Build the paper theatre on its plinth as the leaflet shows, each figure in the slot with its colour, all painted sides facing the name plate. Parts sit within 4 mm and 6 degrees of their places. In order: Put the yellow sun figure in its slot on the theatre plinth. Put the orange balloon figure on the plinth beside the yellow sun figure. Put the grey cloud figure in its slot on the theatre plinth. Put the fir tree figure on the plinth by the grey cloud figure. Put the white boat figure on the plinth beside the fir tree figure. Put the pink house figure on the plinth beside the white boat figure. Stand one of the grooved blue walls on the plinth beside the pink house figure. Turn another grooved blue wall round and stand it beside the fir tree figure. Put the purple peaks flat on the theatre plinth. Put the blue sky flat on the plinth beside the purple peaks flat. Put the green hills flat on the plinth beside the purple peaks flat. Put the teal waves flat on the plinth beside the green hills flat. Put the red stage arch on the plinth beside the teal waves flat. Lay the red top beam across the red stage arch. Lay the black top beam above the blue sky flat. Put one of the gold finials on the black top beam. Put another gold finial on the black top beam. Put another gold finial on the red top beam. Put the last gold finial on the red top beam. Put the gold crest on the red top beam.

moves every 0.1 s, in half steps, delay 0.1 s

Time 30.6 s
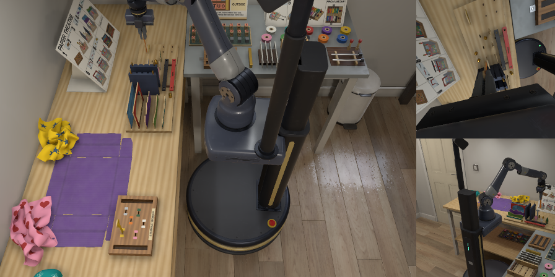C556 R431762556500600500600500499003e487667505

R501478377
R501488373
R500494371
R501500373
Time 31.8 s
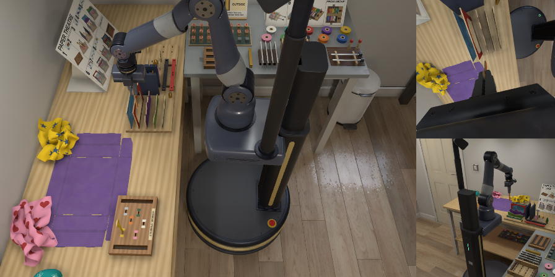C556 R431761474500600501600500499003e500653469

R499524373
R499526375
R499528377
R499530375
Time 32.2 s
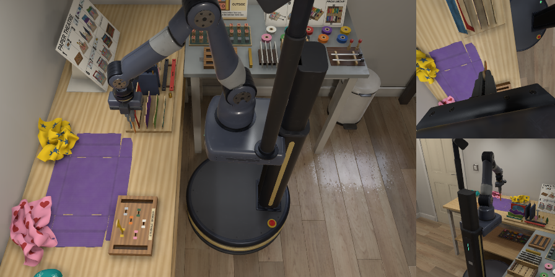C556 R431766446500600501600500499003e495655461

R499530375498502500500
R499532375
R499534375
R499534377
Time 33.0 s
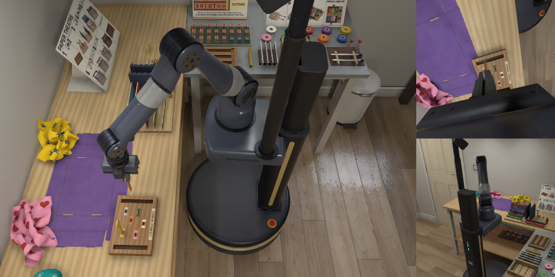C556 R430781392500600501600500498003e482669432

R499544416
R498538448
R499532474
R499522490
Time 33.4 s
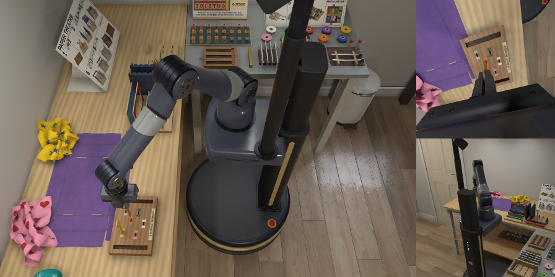C556 R430790374500600501600500498003e479679420

R500514500
R500506502
hold
hold
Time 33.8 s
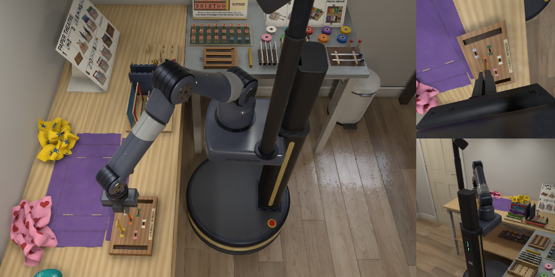C556 R430793372500600500600500498003e477681419

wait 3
R500498504
hold
R502498504
hold
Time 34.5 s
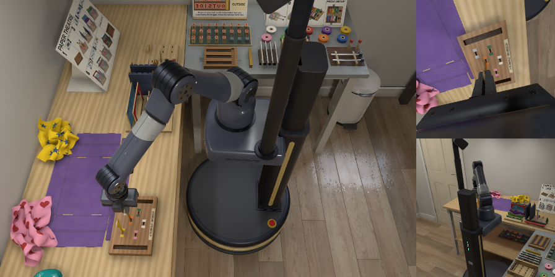C556 R430793373500600500600500498003e477681419

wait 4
R500502502
R502504502
R502506502
R502508502
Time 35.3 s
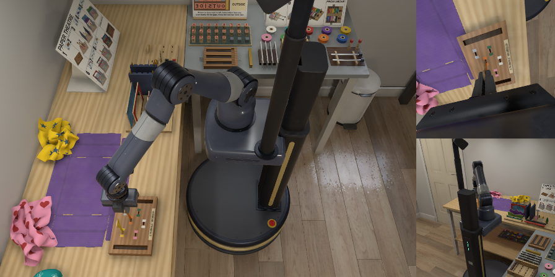C556 R430794373500600500600500498003e477682419

R500510502
R500508502
R502506502
R502508502500500502500
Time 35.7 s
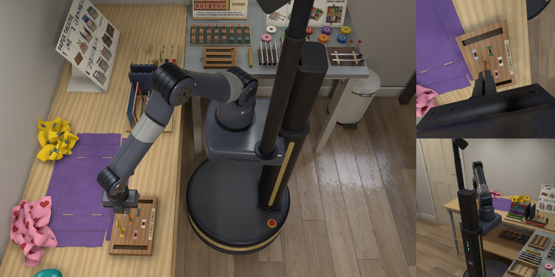C556 R430796373500600500600500498003e477683418

R500508502
R500508502
R500508502
R500508502
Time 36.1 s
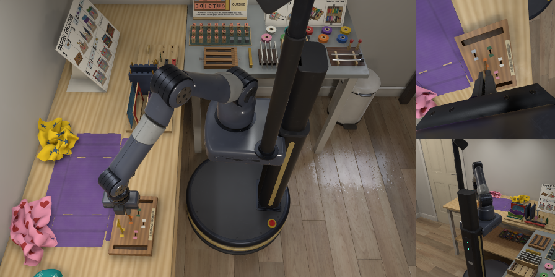C556 R430798373499600501600501498003e476684417

R500508502
R500508502
R500506502
hold
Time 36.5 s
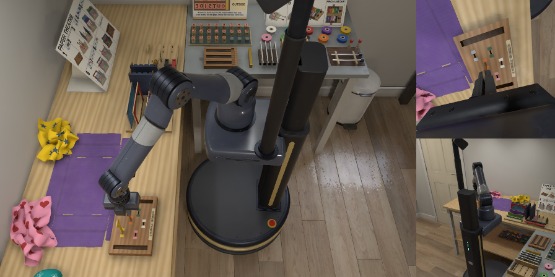C556 R430800373499600501600501498003e475685417

hold
hold
R502498502500500500510
R502498502500500500508
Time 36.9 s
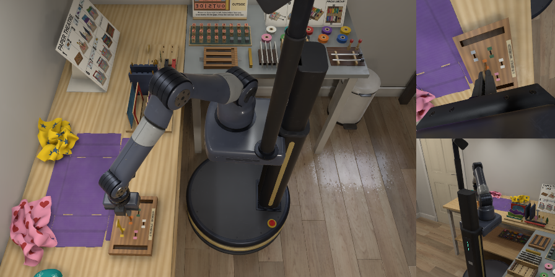C556 R430801373499600501600501498004e475685417

hold
hold
hold
hold
R500484502
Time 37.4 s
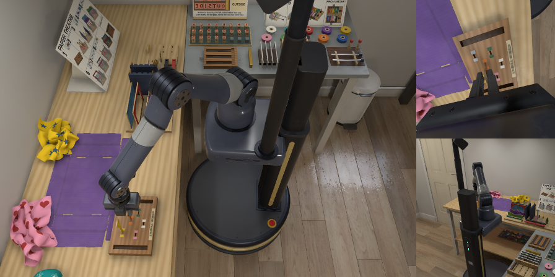C556 R430801373499600501600501498011e475685417

R500466502
R502452502
R503444506
R502446522
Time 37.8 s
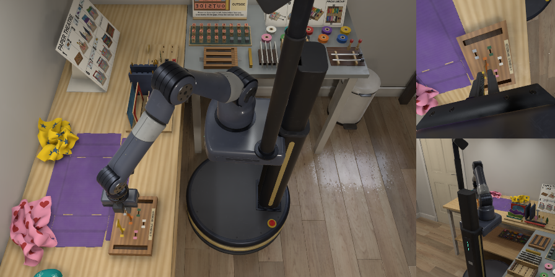C556 R430793373499600500600501498011e477682418

R501454544500500500515
R500464578
R501472606
R501478621
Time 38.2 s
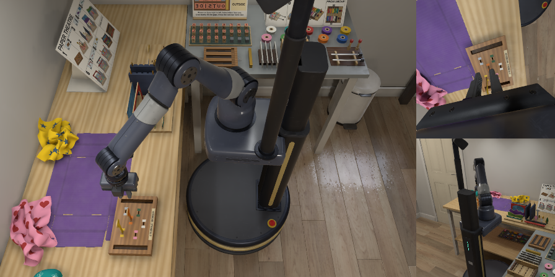C556 R430784386499600500600501498024e480673426

R501482625
R501484625
R502486629
R501488627
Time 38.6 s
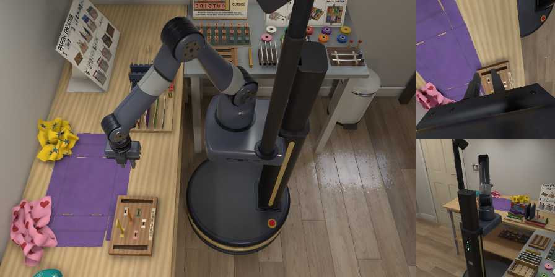C556 R430780413499600500600501498026e484664441

R501490627
R501490627
R501492627
R501494627
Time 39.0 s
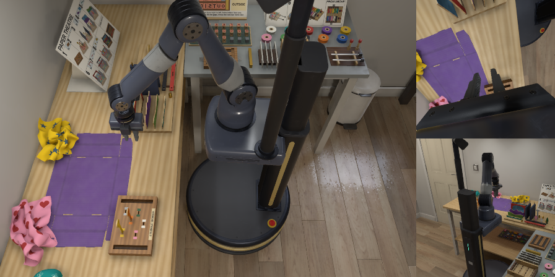C556 R430778440500600500600500498026e487659455

R500494629502498500500
R500494629
R502496629
R502498629
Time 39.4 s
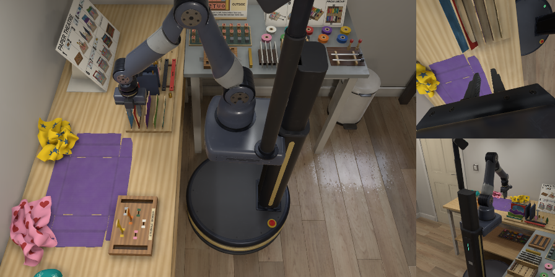C556 R431777468500600500600500499026e489657467

R500498629
R500500629
R499502627
R500502629
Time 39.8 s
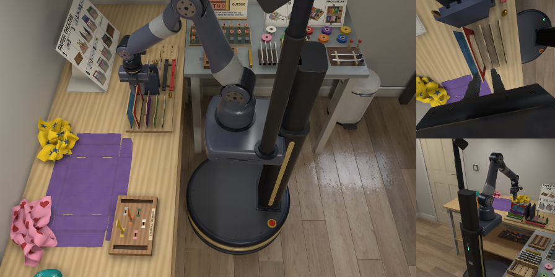C556 R431777496500600499600500499026e489658478

R500504631
R499506627
R499510627
R500514629
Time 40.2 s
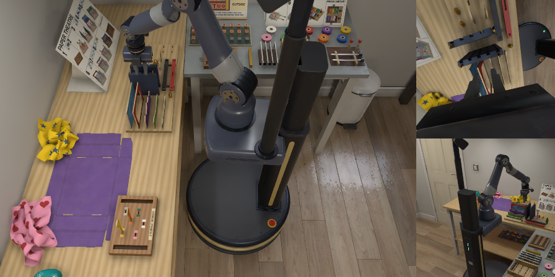C556 R431778523500600499600500499026e486662491

R499518625
R500526609500498498500
R499532589
R500532554502500500500
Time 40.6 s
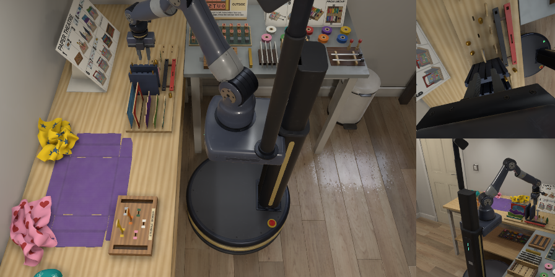C556 R431783549501600498600499500026e482670505

R500530522
R501522506
R500514502
hold
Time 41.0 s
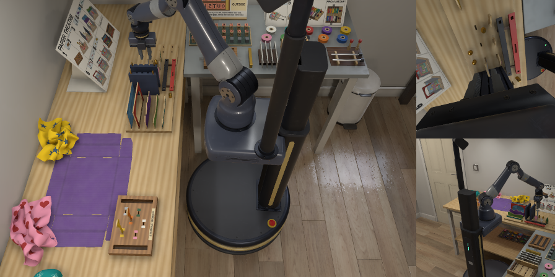C556 R431789554501600499600499500026e479675511

hold
hold
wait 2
R502498496
hold
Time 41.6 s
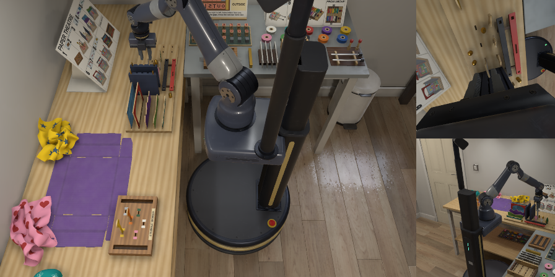C556 R431789554501600499600499500026e479676511

hold
R500500500
hold
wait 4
R506512497
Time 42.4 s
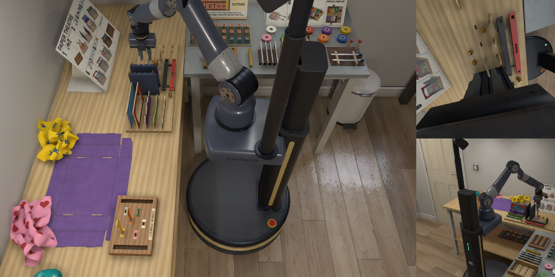C556 R431790554501600499600499500026e479676511

R508526497
R504534498
R498532500
R498524500
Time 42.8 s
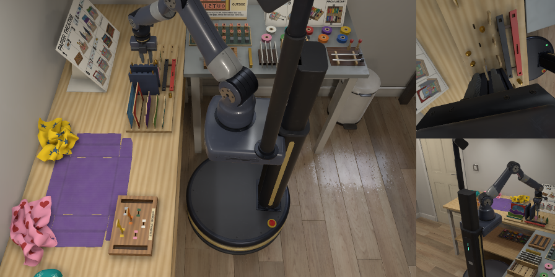C556 R432794553501600499600499500026e478678512

R500512498
R500504498
hold
hold
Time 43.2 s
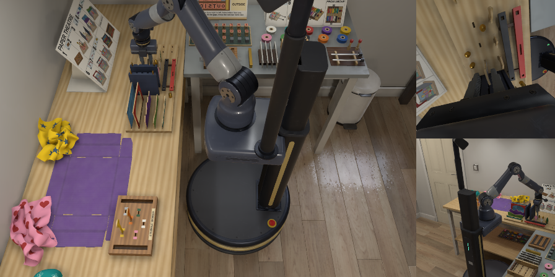C556 R431798553501600499600499500026e476680513

R502500500500500502474
hold
R502498500
hold
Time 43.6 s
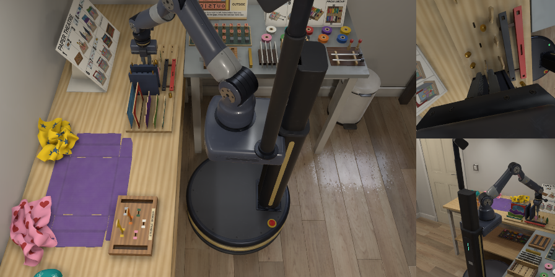C556 R431798553500600499600500500010e476680514

hold
hold
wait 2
R500482498
R500462498
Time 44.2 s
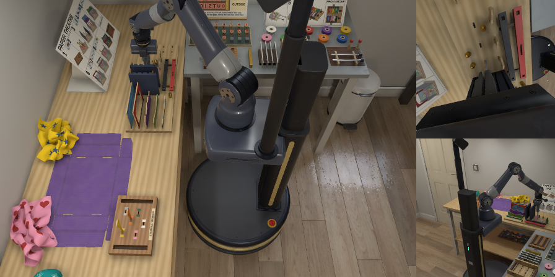C556 R431798553500600499600500500003e476680514

R500434500
R502408500
R504388498
R502376496
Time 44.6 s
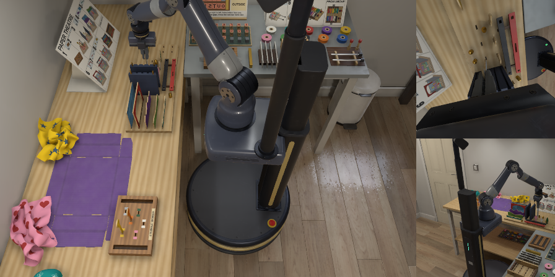C556 R431785553500600500600500500003e481673509

R502380480
R502400458
R498426422
R496456390
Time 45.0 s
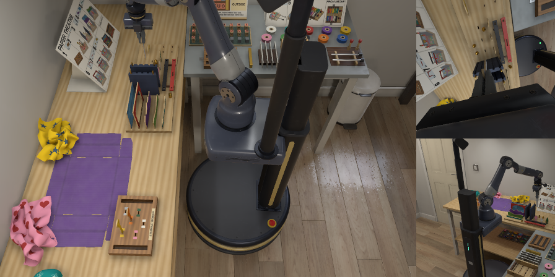C556 R431759549500600500600500499003e489663500

R497476374
R496490370
R496500368
R496506368
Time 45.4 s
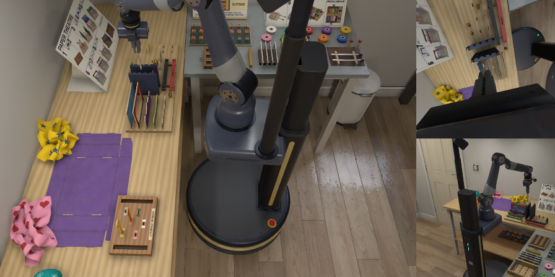C556 R430753523500600500600500500003e496656486

R496510368
R496514368
R496518370
R496520370
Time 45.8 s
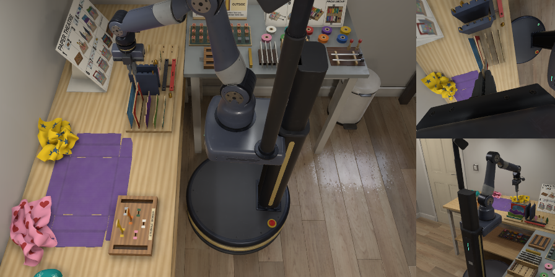C556 R429755494500600501600500500003e499653475

R496524368498502502500
R496526370
R494526370
R494528372
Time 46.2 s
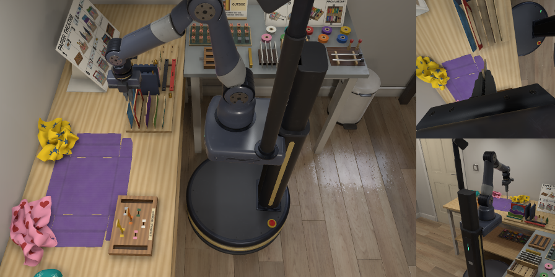C556 R428760465499600501600501499003e498653467

R494530372
R496532372
R496534372
R494536372
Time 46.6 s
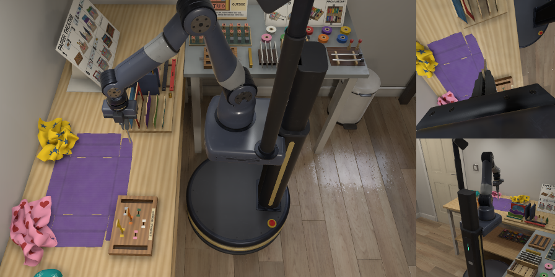C556 R427766437499600501600501499003e492656457

R495538374
R495540376
R495542378
R497546378
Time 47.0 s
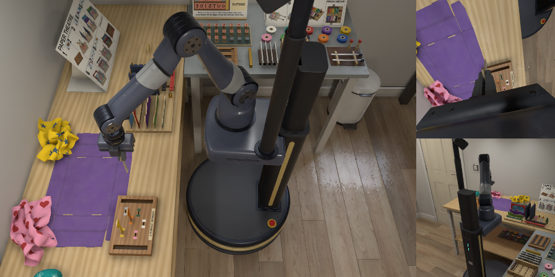C556 R425774409499600501600501499003e484664442

R496546392
R496546408
R498542440
R499534470
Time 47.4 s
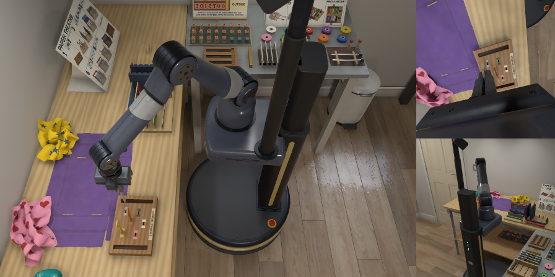C556 R424784385499600501600501499003e478675427

R499524490
R500514500
R502506502
hold
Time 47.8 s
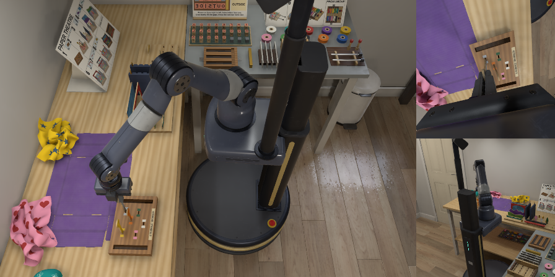C556 R424790381499600500600501499003e476679424

hold
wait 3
R500498504
hold
hold
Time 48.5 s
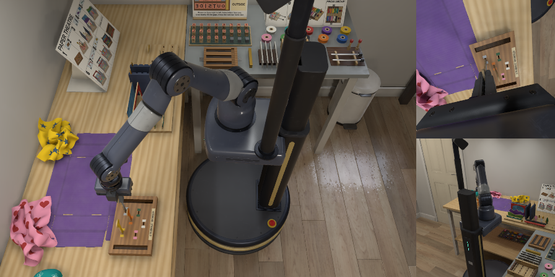C556 R424790381499600500600501499003e476679424

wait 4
R502500504
R502504504
R502506502
R502508502
R502508502
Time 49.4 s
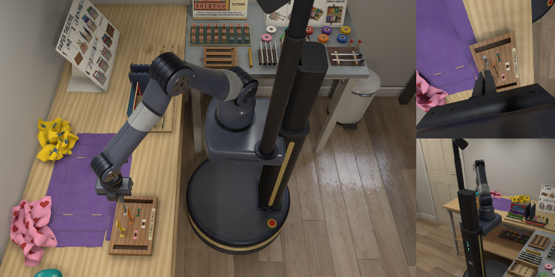C556 R424791381499600500600501499003e476679424

R502508502
R500508502
R500508502
R500508502
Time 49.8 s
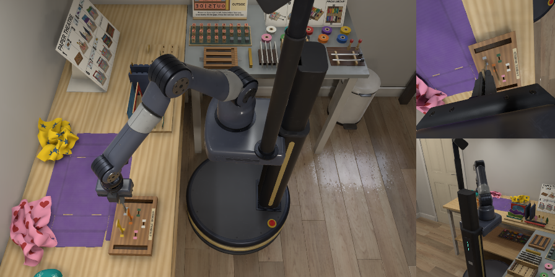C556 R424793381499600500600501499003e475680423

R502508502
R502508502
R502508502
R502508502
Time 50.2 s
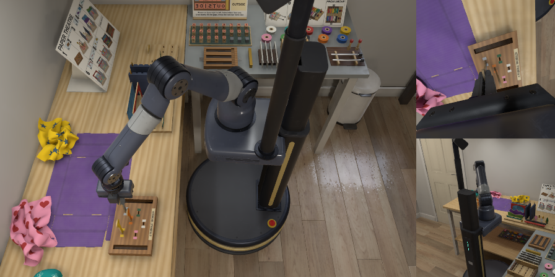C556 R424795381499600500600501499003e474681423

R502508502
R500506502
hold
hold
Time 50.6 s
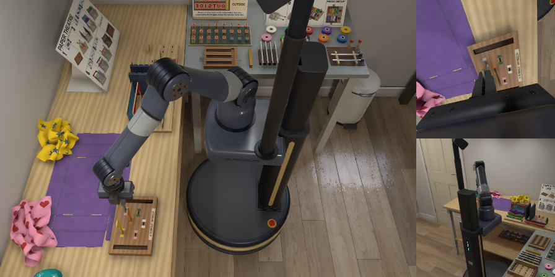C556 R424798381499600500600501499003e473682422

hold
R502498502500500500510
R502498502500500500508
hold
hold
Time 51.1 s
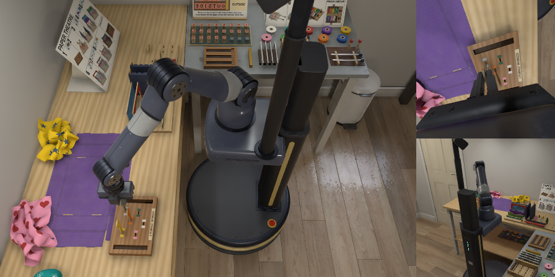C556 R424798381499600500600501499011e473682422

hold
hold
R502482502
R502466502
R502450502
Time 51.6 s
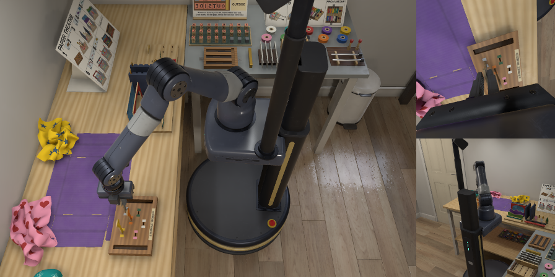C556 R424796381499600500600501499011e474682422

R501442506
R503448530
R507460562500500500511
R510466595
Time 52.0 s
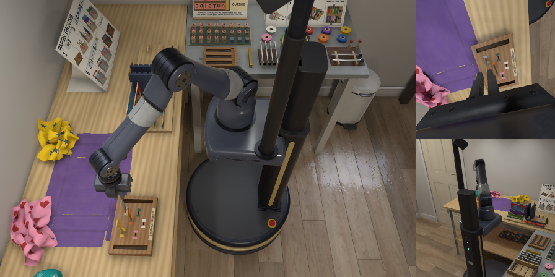C556 R425785384499600500600501499011e478675427

R510472616
R512476627
R512480629
R512484631
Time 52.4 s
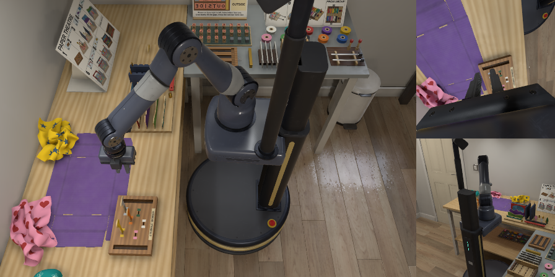C556 R427779407499600500600501499022e483665441

R512486631
R514488631
R512490631
R512490631
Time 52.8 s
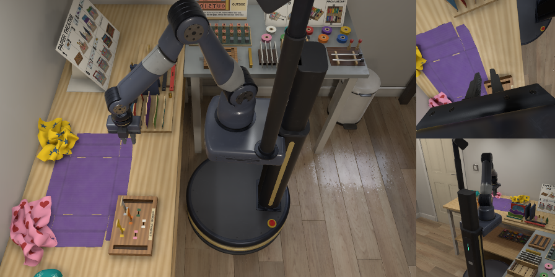C556 R429776436499600500600501499022e488658455

R512492631
R512494631
R510494632
R510496632
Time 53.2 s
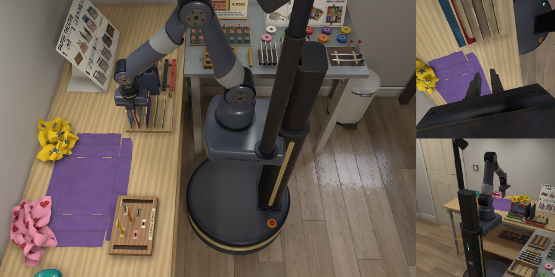C556 R432774464499600499600501499022e492655467

R512498633
R512500631
R510500634502500498500
R510502636
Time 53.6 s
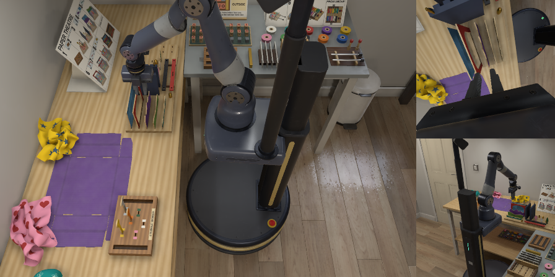C556 R435774493499600499600501499022e493656477

R512506633
R512508631
R510508632
R510512632
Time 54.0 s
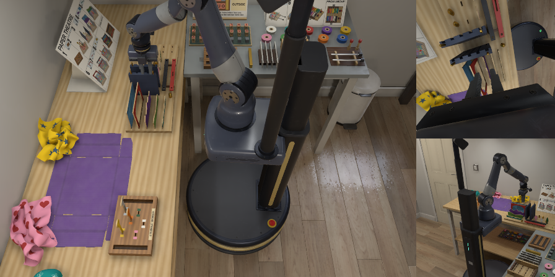C556 R437775521500600499600500499022e491659490

R512516633
R512520631
R512524629
R510534630
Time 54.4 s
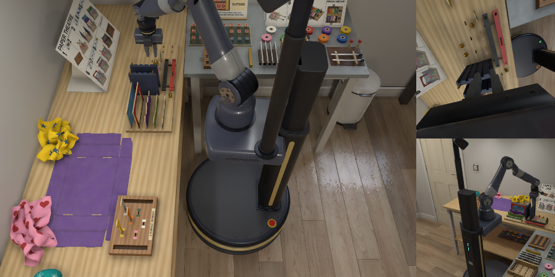C556 R440778550500600499600500499022e488666505

R511544620
R508556598
R506562576
R503556544
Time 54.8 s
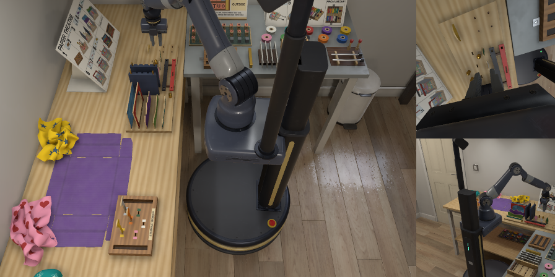C556 R442788575500600498600500499022e485680522

R502542518
R500526502
R500516498502500500500
hold
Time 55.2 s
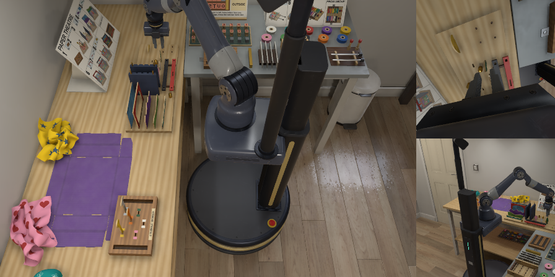C556 R443797581500600499600500499022e483687528

hold
hold
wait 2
R502498496
hold
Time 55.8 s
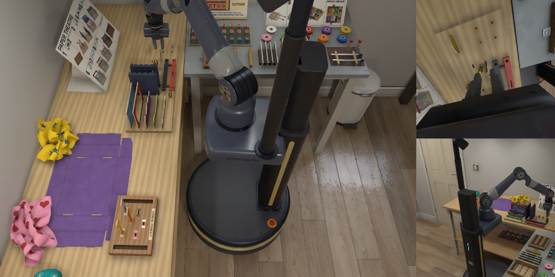C556 R443798581500600500600500499022e483688528

hold
hold
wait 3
R500516498
R500534498
